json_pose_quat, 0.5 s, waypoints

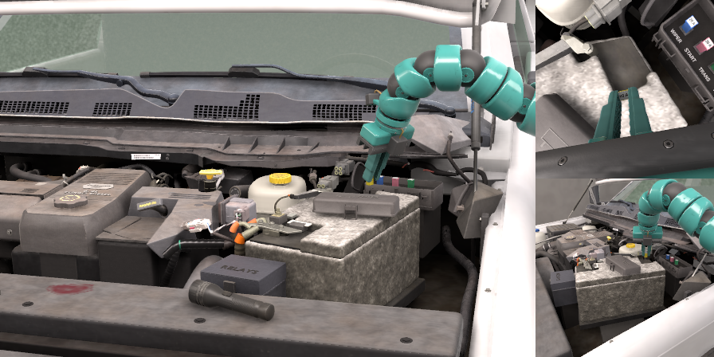R 841 -313 1179, 31 -26 -91, -66 -75 -1, 11. Camera 719 1493 1657, 18 -95 -26, -98 -18 -3
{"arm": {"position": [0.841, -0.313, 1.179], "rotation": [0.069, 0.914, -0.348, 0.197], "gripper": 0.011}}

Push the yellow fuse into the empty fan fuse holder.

{"arm": {"position": [0.782, -0.362, 1.177], "rotation": [0.127, 0.768, -0.607, 0.161], "gripper": 0.000}}
